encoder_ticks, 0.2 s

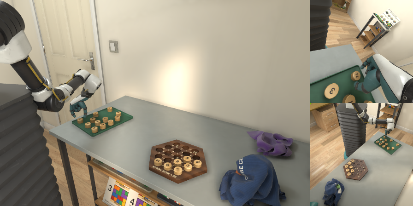R joints 24 -6 74 32 -98 -89, 455 -84 828, 0 0 -100, -10 99 0, 29, tips 15 16 124, 15 77 126, 6 44 74, -10 40 66, -22 40 59. Torso joints 448. Base. Camera -492 -715 1359, 90 18 -40, 19 -98 -1
2318,1981,2887,2412,927,1036,29,15,16,124,15,77,126,6,44,74,-10,40,66,-22,40,59,448,0,0,2048

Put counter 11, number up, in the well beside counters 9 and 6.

2318,1983,2870,2412,941,1027,22,15,21,124,15,71,126,6,43,74,-10,40,66,-21,40,59,448,0,0,2048
